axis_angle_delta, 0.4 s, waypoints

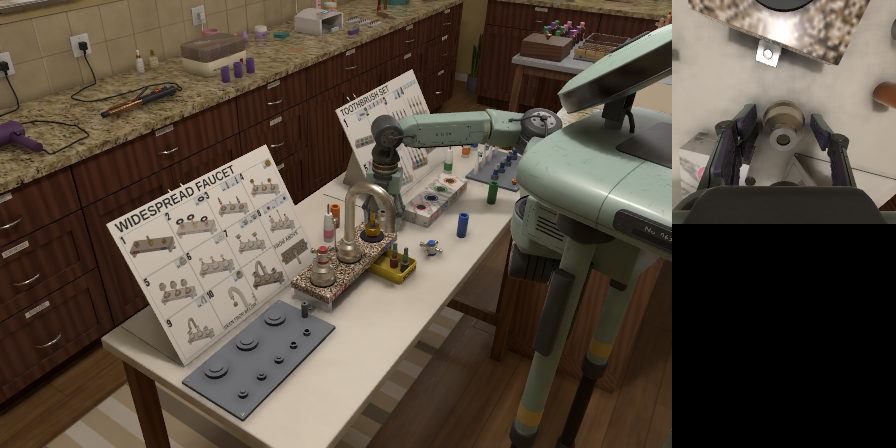R 661 6 879, 0 0 -100, 84 55 0, 68. Base. Camera -210 918 1664, 64 -55 -54, -65 -76 0

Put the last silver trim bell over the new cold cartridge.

gripper: 4.2
base: 0.0 0.0 0.0
